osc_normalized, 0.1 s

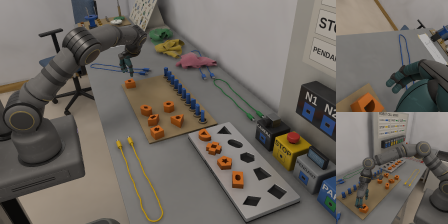R 442 322 82, 0 0 -100, -26 97 -1, 45, tips 13 10 104, 20 68 105, 5 68 105. Base. Camera 247 -823 635, 25 79 -56, 93 -35 -7

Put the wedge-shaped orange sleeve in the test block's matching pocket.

[0.002, 0.000, -0.077, 0.005, 0.001, 0.001, -0.14, 0.000, 0.000, 0.000, 0.000, 0.000, 0.000, 0.000, 0.000, 0.000, 0.000, 0.000, 0.000]
